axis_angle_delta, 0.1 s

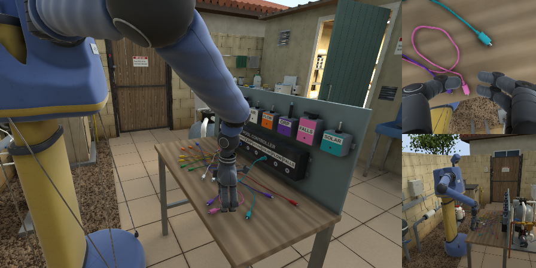R 582 -500 44, 1 0 -100, -20 -98 0, 30, tips 0 -27 159, 15 25 160, -15 25 160. Base. Camera 278 -1074 550, 31 89 -33, 94 -33 2

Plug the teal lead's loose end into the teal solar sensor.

position: 0.4 -0.1 0.6; rotation: 0.01 0.03 -1.00 18.0; gripper: 3.0; thumb: 0.0 0.1 0.0; index: 0.0 0.0 0.1; middle: 0.0 0.1 0.1
base: 0.0 0.0 0.0
